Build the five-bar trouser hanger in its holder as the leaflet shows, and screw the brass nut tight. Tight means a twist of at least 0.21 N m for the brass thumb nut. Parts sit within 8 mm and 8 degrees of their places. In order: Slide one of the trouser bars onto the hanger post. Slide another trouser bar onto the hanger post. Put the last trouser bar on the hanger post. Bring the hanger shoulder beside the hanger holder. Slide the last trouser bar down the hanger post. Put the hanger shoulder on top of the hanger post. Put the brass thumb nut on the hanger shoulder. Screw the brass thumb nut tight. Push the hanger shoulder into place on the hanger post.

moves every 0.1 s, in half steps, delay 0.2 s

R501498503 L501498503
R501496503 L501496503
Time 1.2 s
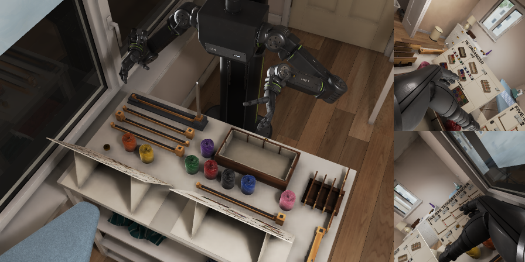C552 R435793550549512414413506452081t513490603i518589604m503590605r489590602l476588586e432848642 L546796495412519457453472584080t513510603i518411604m503411605r489410602l476412586e634823549

R501490503e500492500 L501490503e500492500
R501480503e500482500 L501480503e500482500
R499470502e502470501 L499470502e500470500
R501460503e502460501 L499460502e500460500
R501450503e500452500 L501450503e498452499
R501440503e495444496 L501440503e497446497
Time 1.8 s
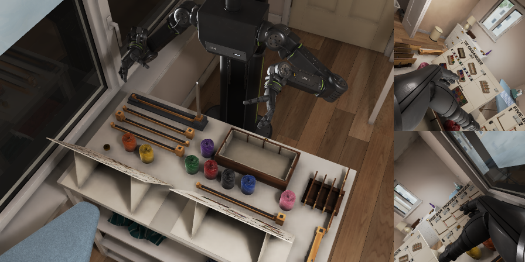C552 R435789550549512414413506452081t513490603i518589604m503590605r489590602l476588586e432844642 L546793495412519457453472584080t513510603i518411604m503411605r489410602l476412586e634818548

R499434502e492440493 L501434503e497442492
R499438502e494442493 L501438503e498444495
R499444502e497446497 L501442503e499446497
R501446503e500448500 L501446503e498448499
R501446503e500446500 L501444503e498448499
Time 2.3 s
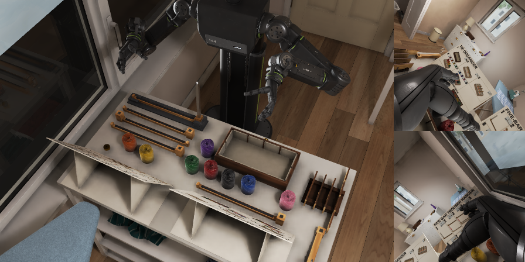C552 R435775550549512414413506452081t513490603i518589604m503590605r489590602l476588586e431832641 L546779495412520457453472584080t513510603i518411604m503411605r489410602l476412586e634806548

R501444503e500446500 L501444503e498448499
R501446503e502448501 L501446503e500448500
R501446503e500446500 L499446502e500446500
R501448503e502448501 L499448502e500448500
R501446503e500446500 L501444503e498446499
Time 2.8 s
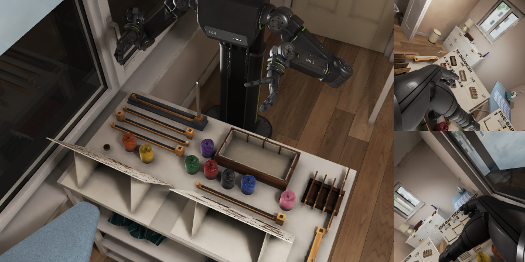C552 R435765550549512414413506452081t513490603i518589604m503590605r489590602l476588586e431821642 L546769495412519457453472584080t513510603i518411604m503411605r489410602l476412586e634795548

R501446503e500448500 L501446503e500448500
R501444503e499446497 L501444503e498446499
R501446503e501448498 L501446503e500448500
R499446502e501446498 L501444503e500448500
R499444502e500446500 L501444503e500446500
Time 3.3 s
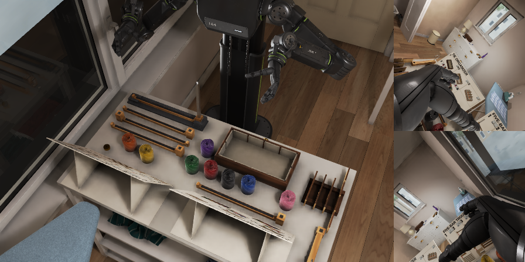C552 R435754550549512414413506452081t513490603i518589604m503590605r489590602l476588586e431809641 L546758495412519457453472584080t513510603i518411604m503411605r489410602l476412586e634784548

R501444503e500446500 L501444503e500446500
R501444503e500446500 L501446503e500446500
R501446503e502448501 L501448503e500448500
R501446503e500446500 L501446503e500448500
R501446503e500448500 L501446503e498448499
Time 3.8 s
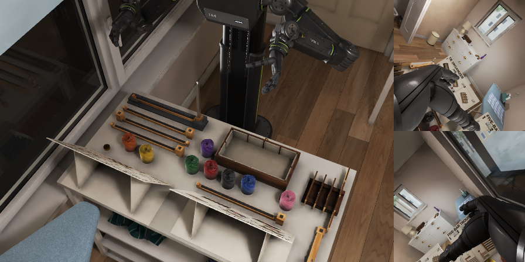C552 R435741549549512414413506451081t513490603i518589604m503590605r489590602l476588586e431798641 L546745495412519457453472584080t513510603i518411604m503411605r489410602l476412586e634772548

R501448503e502448501 L501446503e498448499
R501446503e502448501 L501446503e500446500
R501446503e502446501 L501446503e500446500
R500448504e503448503 L501448503e499448502
R500456504e508454507 L501456503e502452505
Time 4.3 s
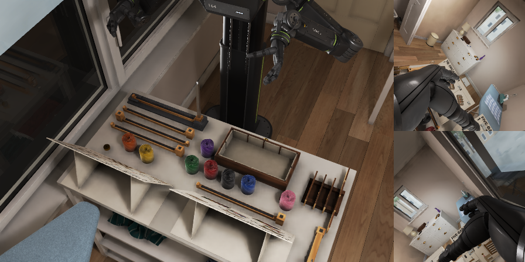C552 R435731549549512414413506452081t513490603i518589604m503590605r489590602l476588586e431786642 L546735495412519457453472584080t513510603i518411604m503411605r489410602l476412586e634761548

R501466503e507464505 L499466502e500462504
R501476503e504476501 L499478502e501474503
hold
R499494502 L501494503
hold
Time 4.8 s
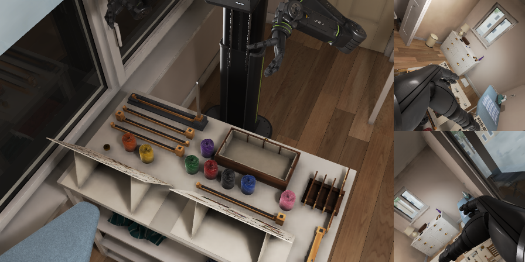C552 R435724550549512414413506451081t513490603i518589604m503590605r489590602l476588586e432779643 L546728495412519457453472584080t513510603i518411604m503411605r489410602l476412586e634753549

hold
hold
B500502499
B500511493
B501522486
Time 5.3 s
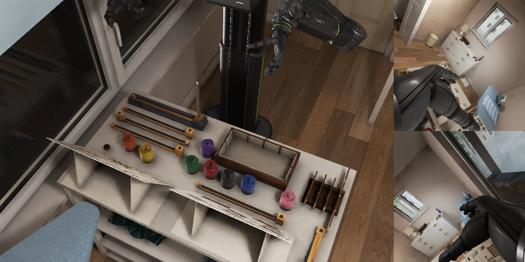C552 R435723550549512414413506452081t513490603i518589604m503590605r489590602l476588586e432779642 L546727495412519457453472584080t513510603i518411604m503411605r489410602l476412586e634753548

B501528483
B501524486
B501513493
hold
hold
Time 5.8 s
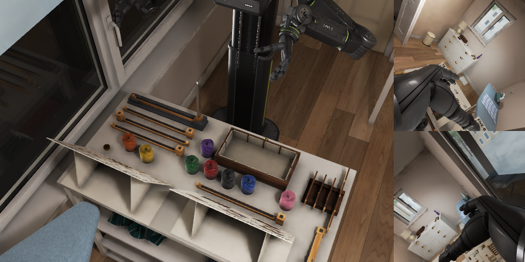C552 R444723548545512411411506456081t513490603i518589604m503590605r489590602l476588586e443779642 L552728488410519461457471586080t513510603i518411604m503411605r489410602l476412586e640753539

hold
hold
hold
hold
hold
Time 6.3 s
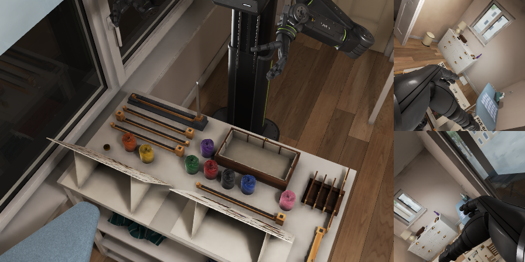C552 R440723550545512411411507456081t513490603i518589604m503590605r489590602l476588586e442779642 L548727490410520461457472586080t513510603i518411604m503411605r489410602l476412586e640753539

hold
hold
hold
R504498500500498500500
R516496491501494503500
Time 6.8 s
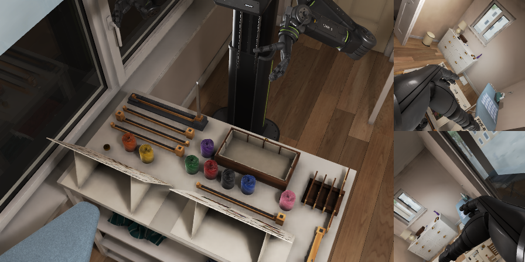C552 R441723549545512411411506456081t513490603i518589604m503590605r489590602l476588586e442779642 L549727489410520461457472586080t513510603i518411604m503411605r489410602l476412586e640753539

R529496479500490506500
R542496469500484511500e482484480
R556496459501478513500e475476476
R570498450502472518500e469466469
R585502445505466521500e465458463
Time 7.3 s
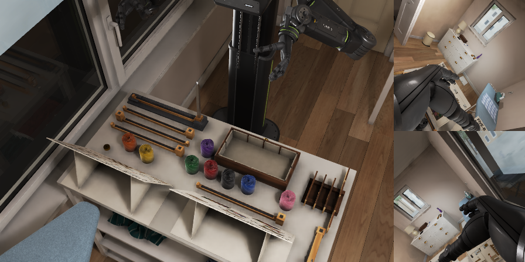C552 R447723544551515416414502448081t513490603i518589604m503590605r489590602l476588586e440777639 L549727489410519461457472586080t513510603i518411604m503411605r489410602l476412586e640753539

R595510442505462526500e462450460
R601522442508460529500e460444459
R602536446511460532500e457436460
R597552453513462535500e458428465
R586568460516464536500e457420471
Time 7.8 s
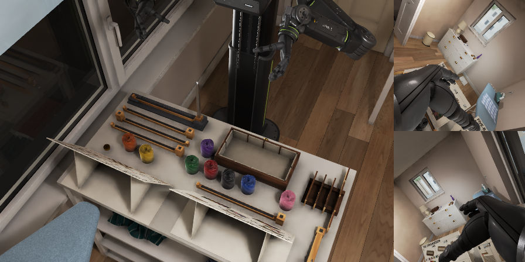C552 R468727531568530433432491427081t513490603i518589604m503590605r489590602l476588586e432767630 L549727489410519461457472586080t513510603i518411604m503411605r489410602l476412586e640753539

R568584468517466539500e459414478
R545598478522472538500e463412486
R518608487524476539500e467412492
R491616496524482537500e469412503
R464618506525488535500e472414511
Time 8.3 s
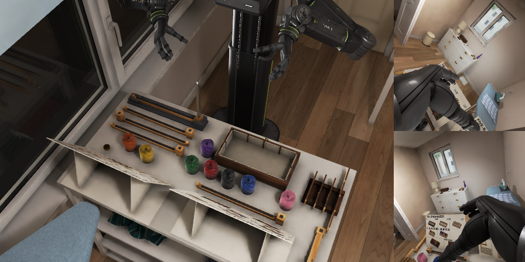C552 R481745525569556455454487412081t513490603i518589604m503590605r489590602l476588586e424750626 L549727489410519461457472586080t513510603i518411604m503411605r489410602l476412586e640753539

R440616516524494533500e478420517
R420610525523498530500e481424527
R407602536522502527500e486432531
R401594542521504523500e490442533
R399582547520508520500e493452536
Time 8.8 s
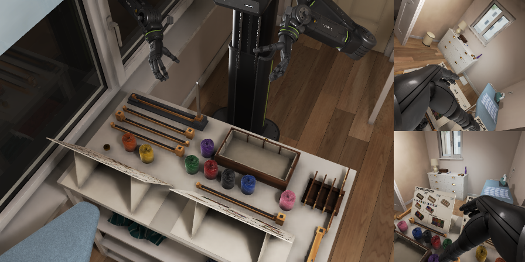C552 R467772529555578471461493408081t513490603i518589604m503590605r489590602l476588586e419733630 L549727489410519461457472586080t513510603i518411604m503411605r489410602l476412586e640753539

R402572549517508517500e494456532
R411560550514510514500e497464531
R420550547511510511500e498472529
R435540542510508508500e498480523
R448532536508506507500e499486521
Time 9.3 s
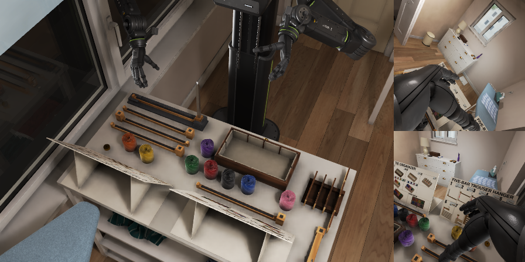C552 R449786538545586476456498410081t513490603i518589604m503590605r489590602l476588586e418725638 L549727489410519461457472586080t513510603i518411604m503411605r489410602l476412586e640753539

R464522527507504505500e499490513
R478512517e500492506 Le500498500
Re501496503
hold
hold
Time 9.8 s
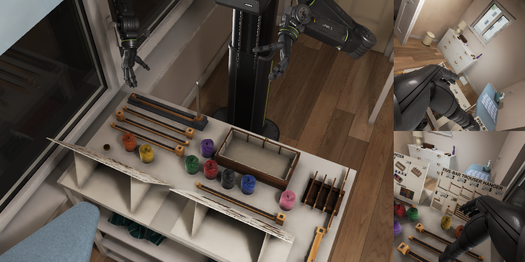C552 R441791543542588478454500411081t513490603i518589604m503590605r489590602l476588586e418723641 L549727489410519461457472586080t513510603i518411604m503411605r489410602l476412586e640753539

hold
hold
hold
hold
R503498503
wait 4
Rr500497501
Ri501500500m501500500r500480500l501490505
Ri502500500r501451484l504464503
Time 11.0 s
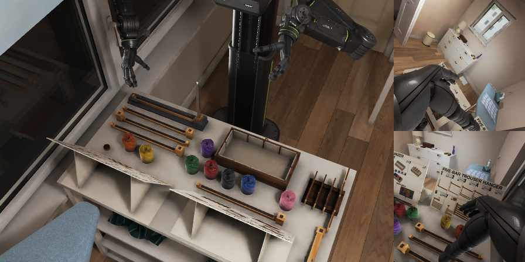C552 R441791543542588478454500411081t513490603i518589604m503590605r489590602l476588586e418723641 L549727489410519461457472586080t513510603i518411604m503411605r489410602l476412586e640753539

Rm502500500r502449462l506447484
Rr502467457l505457462
Rr501491469l502481463
Rl500498479
Rl500500495
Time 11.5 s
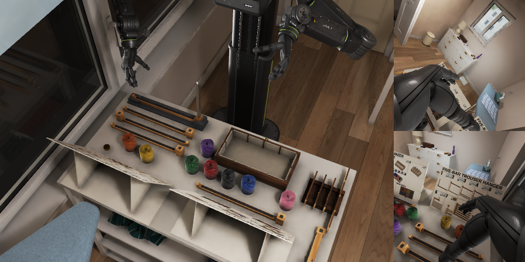C552 R441791543542588478454500411081t513490603i520589604m505590605r491533564l482532563e418723641 L549727489410519461457472586080t513510603i518411604m503411605r489410602l476412586e640753539

Rr500500498l501500498 L501502503
L492516505500504494500e494508498
Rl500501498 L474548512501516479500e484522498
L448592523500530461500e472544500
L422638543498548444500e460566504
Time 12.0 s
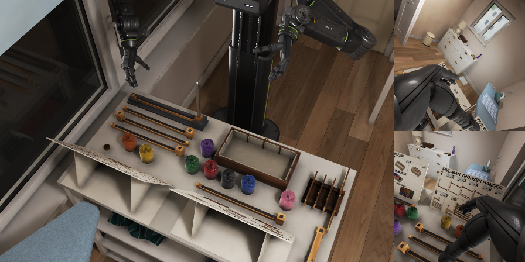C552 R441791543542588478454500411081t513489603i520589604m505590605r491534555l482532551e418723641 L548729490410521462457473586080t513510603i518411604m503411605r489410602l476412586e639754539

L401672569493566433500e444580511
L388688603489582427500e436588516
L386686632484594430500e431588523
L392668650478598438500e432580528
L407640651478594451500e436568527
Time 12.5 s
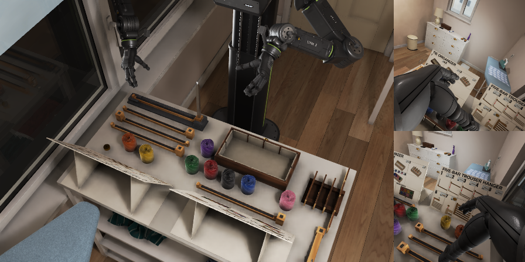C552 R441791543542588479454501411081t513489603i520589604m505590605r491534555l482533550e418723641 L530762503419559497489490599080t513510603i518411604m503410605r489410602l476412586e628770541

L429604631479580466500e448554525
L454568600484558479500e463536518
L478536558492534488500e479520511
R504498501 L493514525e490508503
Le496502500
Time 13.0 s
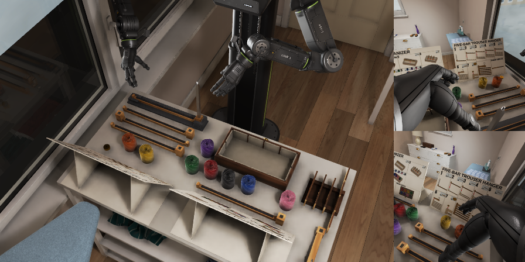C552 R441791543542588478454500411081t513489603i520589604m505590605r491534555l482533550e418723641 L514788531447581525543500590080t513510603i518411604m503410605r489410602l476412586e618781547

L501500503
hold
hold
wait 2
L506498502
hold
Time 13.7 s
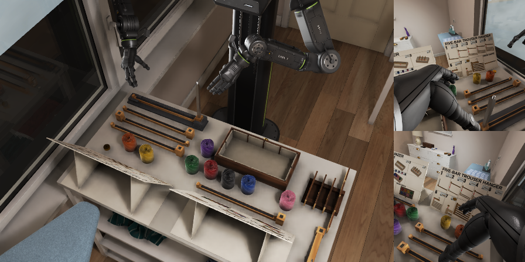C552 R441791543542588478454500411081t513489603i520589604m505590605r491534555l482533550e418723641 L513789533450582527547500588080t513510603i518411604m503410605r489410602l476412586e617782547

hold
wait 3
Li501500500r500511501l500503502
Lm501500500r500539494l501520506
Li502500500m502500500r501552474l505547495
Lr502541458l506551471
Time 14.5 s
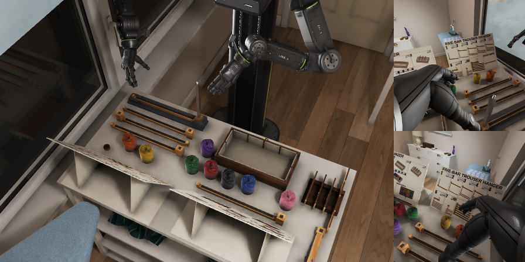C552 R441791543542588478454500411081t513489603i520589604m505590605r491534555l482533550e418723641 L514789533450582527547500588080t513510603i518411604m503410605r489417603l476414587e618781547

Lr502519461l504533461
Ll501509470
Ll500500489
R502500501t500501500i500497501m500499500 Lt500499500i500503501m500501500r500500497l500499495
R509530499t500506501i500491501m500493500 L504506500t500494501i500509501m500507500
